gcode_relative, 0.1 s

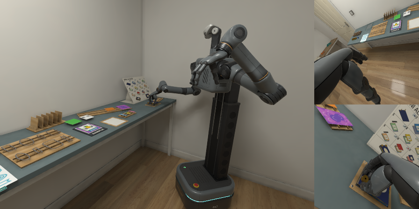R 406 -452 837, 0 0 -100, 75 -66 0, 20, tips 16 28 123, 25 66 124, 6 64 124, -14 43 56. L 386 468 1175, 0 0 -100, -100 0 0, 96, tips 17 13 122, 29 -106 123, 6 -107 125, -18 -107 121. Base. Camera 764 1084 1257, -25 -93 -27, -97 25 3

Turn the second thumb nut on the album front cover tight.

T1 G91 G1 X-0.3 Y0.0 Z0.1 A-0.1 B0.0 C11.1 S23.7
T1 M100 (middle) 0.0 1.3 0.0
T1 M100 (ring) 0.0 0.0 1.0
